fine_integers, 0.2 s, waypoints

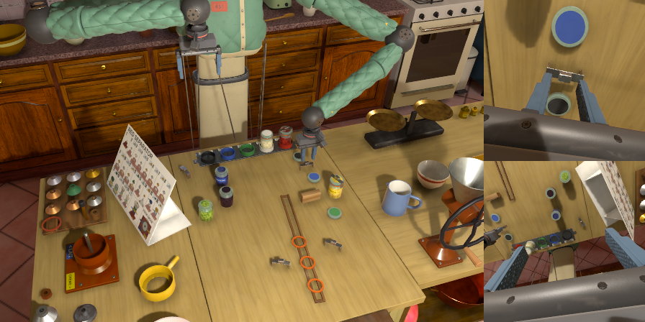R 613 -191 578, 0 0 -100, 0 -100 0, 110. L 527 254 66, 0 0 -100, 5 -100 0, 36. Base. Camera 1899 -335 1297, -74 16 -65, 22 98 0
61276,-19079,57809,31399,-6,-33,11000,52680,25353,6576,-31396,-723,25,3574,0,0,0

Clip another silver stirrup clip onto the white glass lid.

61297,-18982,57775,31402,2,-20,11000,52515,25424,4490,-31380,-725,-37,3574,9,-7,-8
